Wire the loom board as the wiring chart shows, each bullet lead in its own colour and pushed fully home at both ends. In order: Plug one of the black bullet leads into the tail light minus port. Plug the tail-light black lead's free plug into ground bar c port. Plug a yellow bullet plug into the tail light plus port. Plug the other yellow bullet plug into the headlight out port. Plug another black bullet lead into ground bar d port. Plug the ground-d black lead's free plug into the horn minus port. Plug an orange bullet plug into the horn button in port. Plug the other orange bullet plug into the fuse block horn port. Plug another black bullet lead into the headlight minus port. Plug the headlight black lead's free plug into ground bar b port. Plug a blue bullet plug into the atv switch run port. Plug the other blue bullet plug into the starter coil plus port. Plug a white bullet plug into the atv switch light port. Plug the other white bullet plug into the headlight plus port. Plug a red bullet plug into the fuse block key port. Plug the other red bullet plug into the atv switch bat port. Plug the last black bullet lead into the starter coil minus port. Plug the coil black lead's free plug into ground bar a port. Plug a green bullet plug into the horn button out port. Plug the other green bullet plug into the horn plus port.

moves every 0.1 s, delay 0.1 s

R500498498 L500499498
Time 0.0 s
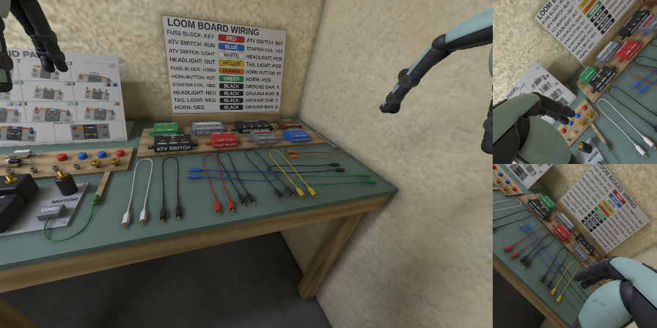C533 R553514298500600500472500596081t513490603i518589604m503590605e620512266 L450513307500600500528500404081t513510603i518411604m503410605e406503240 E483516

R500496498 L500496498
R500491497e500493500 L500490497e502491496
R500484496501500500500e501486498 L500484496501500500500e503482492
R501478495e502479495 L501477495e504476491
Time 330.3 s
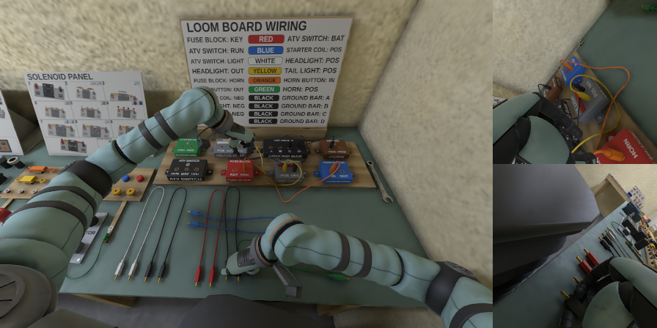C548 R499637281499600500400499495010t514523591i515555591m505537562e591604266 L500606356499599511401500490012t513478604i513444606m506463562e420581311 E514543

R500500499
R499499498
R498500498
R498500499
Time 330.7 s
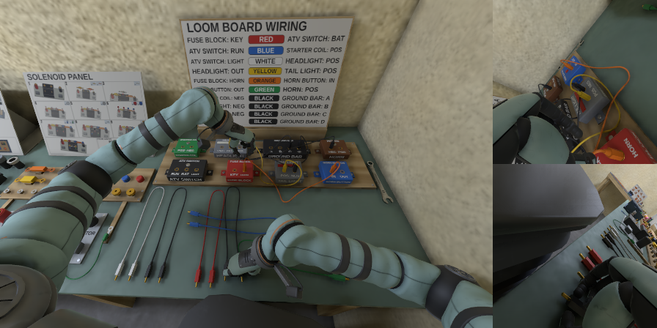C548 R499638281500600500400500495011t514523591i514556592m505537562e591605265 L501607356499599511401500490012t513478604i513444606m506463562e420581311 E514543

R499500499
R500500499
hold
hold
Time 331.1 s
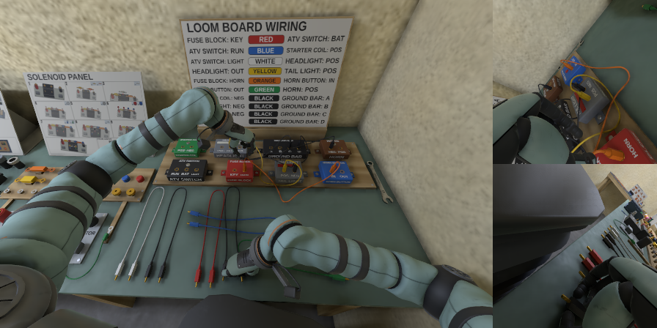C548 R498638281500600500400500495010t514523591i515555591m505537562e590605265 L500607356499599511401500490012t513478604i513444606m506463562e420581311 E514543

Rt500500499
Ri499501500
hold
hold
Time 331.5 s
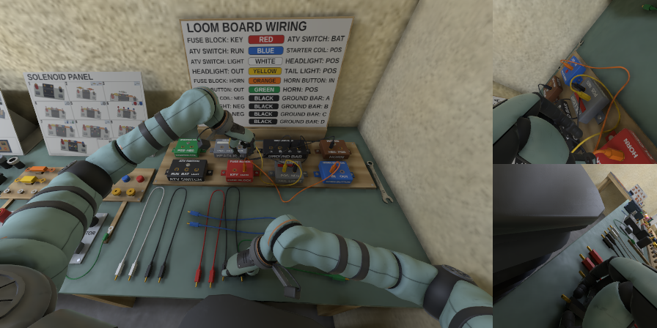C548 R498638281500600500400500495010t514523590i515555591m505537562e590605265 L500607356499599511401500490012t513478604i513444606m506463562e420581311 E514543

Rt500502501i500498501
Rt500504501i500496501
hold
Rt500504500i500495501
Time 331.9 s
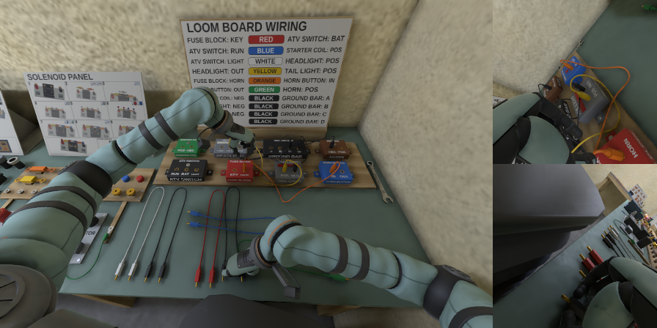C548 R498638281500600500400500495008t514525591i515554591m505537562e590605265 L501607356499599511401500490012t513478604i513444606m506463562e420581311 E514543

Ri500495500
hold
Rt500499499i500499499
Rt501503497i501496497m500500498
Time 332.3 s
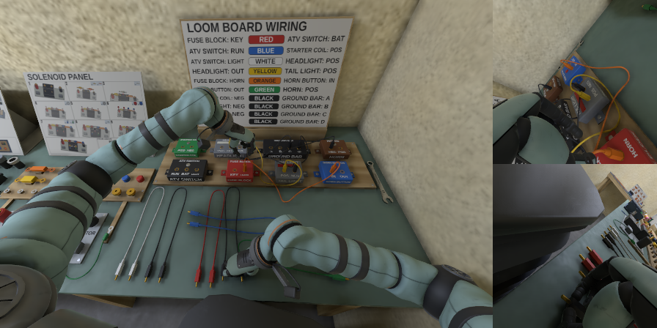C548 R498638281500600500400500495004t514527591i515550592m505537562e591605265 L501607356499599511401500490012t513478604i513444606m506463562e420581311 E514543

Rt501506496i501493496m500500497
hold
Rt501508497i501493498m500500497
Rm500500497
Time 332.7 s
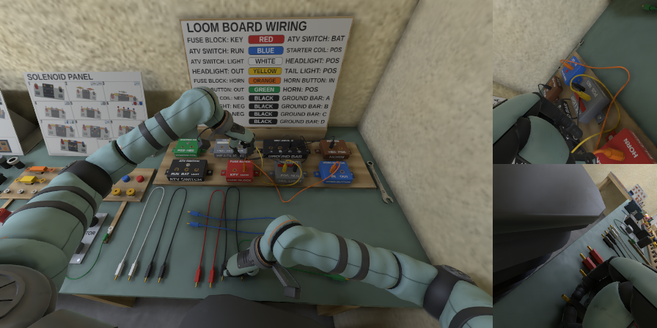C548 R498638281500600500400500495002t515528590i516548590m505537559e590605265 L500607356499599511401500490012t513478604i513444606m506463562e420581311 E514543

hold
Rt501508496i501493497m500500497
Rt501509496
hold
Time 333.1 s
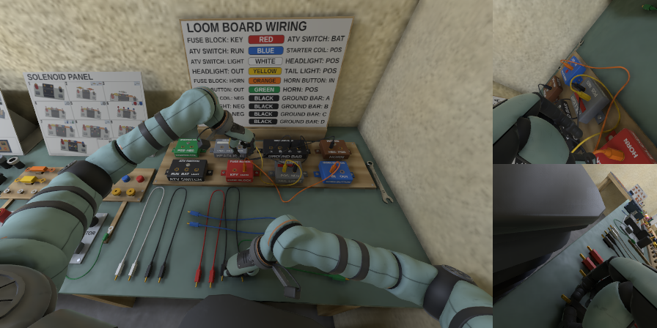C548 R498638281500600500400500495002t515528590i515548591m505537556e590605265 L500607356499599511401500490012t513478604i513444606m506463562e420581311 E514543

Rm500500498
hold
hold
hold
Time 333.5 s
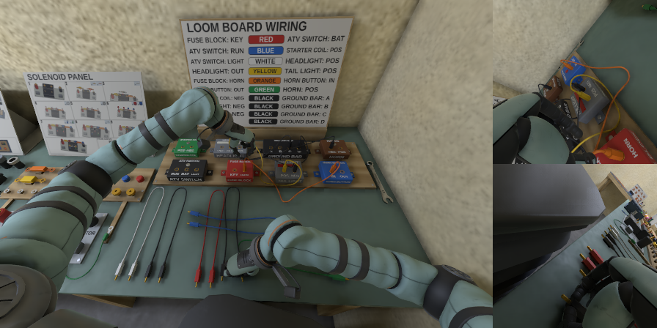C548 R498638281500600500400500495002t515528590i515548591m505537554e590605265 L500607356499599511401500490012t513478604i513444606m506463562e420581311 E514543

R501498499
R501496499
R500493499
R500491499
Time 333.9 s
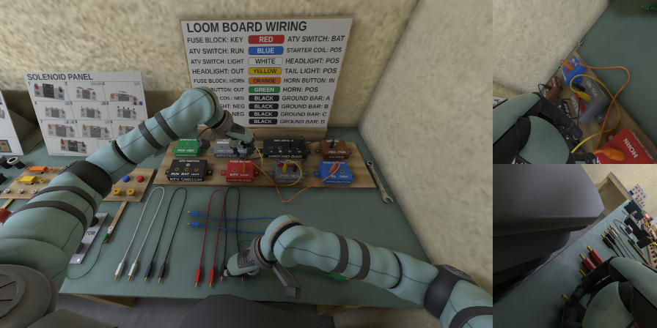C548 R499638281500600500400500495002t515528590i515548591m505537553e591605265 L500607356499599511401500490012t513478604i513444606m506463562e420581311 E514543

R500490499
R501492499
hold
hold
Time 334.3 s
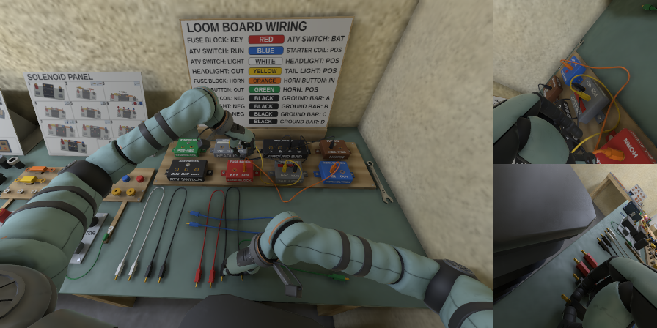C548 R499635281500600500400500495002t515528590i515548591m505537553e591603267 L501607356499599511401500490012t513478604i513444606m506463562e420581311 E514543

R500499499
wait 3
R500499499
hold
R500498499
hold
hold
R500481499t501513494i502488494m500501500
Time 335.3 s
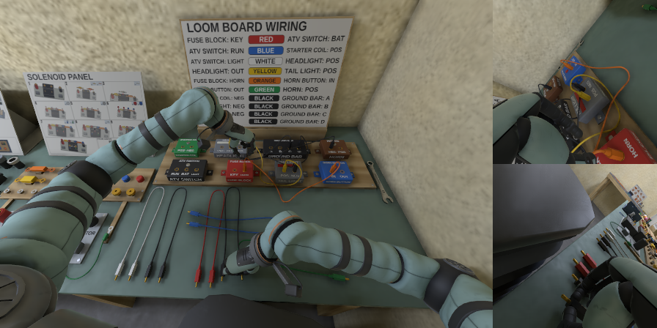C548 R498634281500600500400500495002t515528590i515548591m505537553e591603267 L500607356499599511401500490012t513478604i513444606m506463562e420581311 E514543

R500462500t502519489i503484489
R500453501500499501500i504483489
R499449502500499503500t503519489e500473521
R498447503500500504500i503483489m500500499e500474519
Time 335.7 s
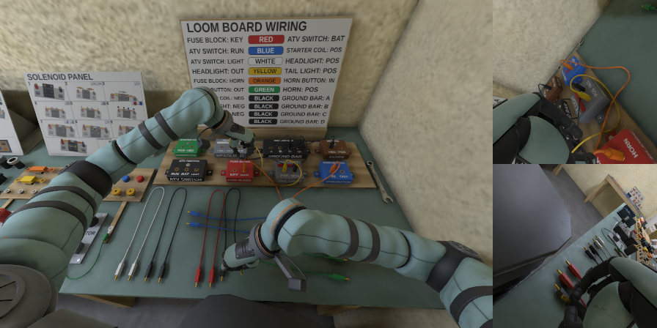C548 R498621282500600500400500495000t514529590i516547591m505538553e591595274 L500607356499599511401500490012t513478604i513444606m506463562e420581311 E514543

R498446503500500506500
R499447504500500506500
R499447505499500506500
R497447505499500506500e498471513
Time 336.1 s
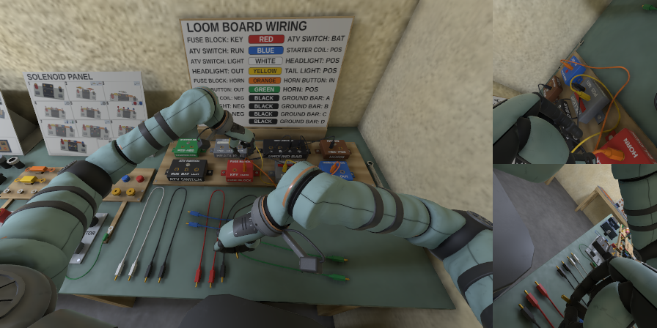C548 R497598283492600500400492494000t514529590i516547591m505538553e591582282 L500607356499599511401500490012t513478604i513444606m506463562e420581311 E514543

R497447506500500506500e496473512
R497447506500500506500e497472510
R497448506500500506500e496471509
R497447507499500506500e496471508
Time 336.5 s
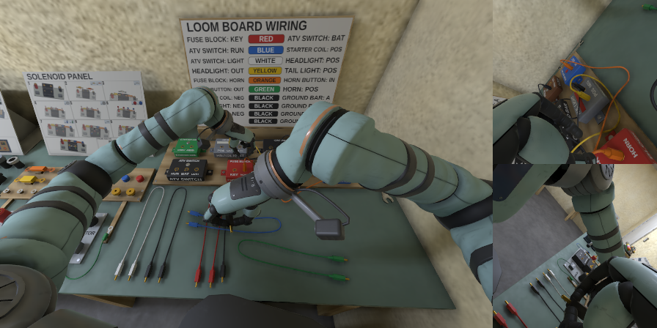C548 R496575286484599500401484494000t514529590i516547591m505538552e590568288 L500607356499599511401500490012t513478604i513444606m506463562e420581311 E514543

R497448507499500506500e495472507
R497449507500500506500e494473505
R497450507500500506500e493474504
R497453506500500505500e494475503
